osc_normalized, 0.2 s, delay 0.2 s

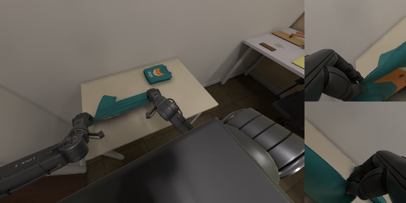R 428 -168 109, 42 -2 -91, 91 -3 42, 0, tips 13 32 105, 19 43 106, 4 43 107, -10 38 102, -23 40 92. L 442 160 104, 42 -2 -91, -91 3 -42, 1, tips 13 -30 105, 19 -44 106, 4 -44 106, -11 -39 102, -23 -40 92. Base. Camera 115 -30 599, 49 -24 -84, -44 -90 0

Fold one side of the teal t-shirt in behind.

[0.000, 0.000, 0.000, 0.000, 0.000, 0.000, 1.00, 0.000, 0.000, 0.000, 0.000, 0.000, 0.000, 0.000, 0.000, 0.000, 0.000, 0.000, 0.000, 0.000, 0.000, 0.000, 0.000, 0.003, -0.002, 0.000, 0.000, 0.000, 1.00, 0.000, 0.000, 0.000, 0.000, 0.000, 0.000, 0.000, 0.000, 0.000, 0.000, 0.000, 0.000, 0.000, 0.000, 0.000, 0.000, 0.000, 0.000]
